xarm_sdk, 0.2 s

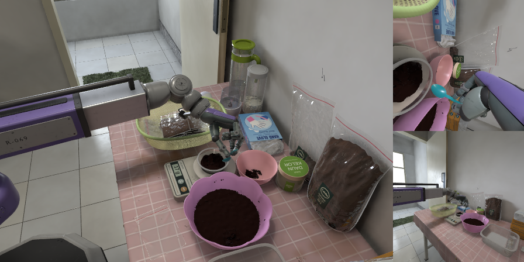R 488 -578 144, -61 -53 -59, 68 -73 -4, 4, tips 14 39 123, 22 57 122, 4 59 120, -9 31 78, -18 32 70. Camera -72 -754 727, 67 34 -66, 45 -89 0
arm.set_servo_cartesian([487.6, -578.0, 143.5, -176.2, 53.6, 46.0])
arm.set_gripper_position(38)
arm.move_thumb(14.2, 38.8, 122.6)
arm.move_index(22.2, 57.4, 121.8)
arm.move_middle(3.8, 58.5, 120.3)
arm.move_ring(-8.7, 31.5, 77.7)
arm.move_little(-18.4, 31.9, 70.4)

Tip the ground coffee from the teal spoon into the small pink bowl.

arm.set_servo_cartesian([471.6, -554.0, 137.2, -176.1, 50.4, 42.1])
arm.set_gripper_position(0)
arm.move_thumb(14.6, 49.2, 118.7)
arm.move_index(21.7, 53.0, 120.6)
arm.move_middle(4.1, 54.3, 118.5)
arm.move_ring(-8.8, 31.4, 77.1)
arm.move_little(-18.2, 32.2, 70.8)
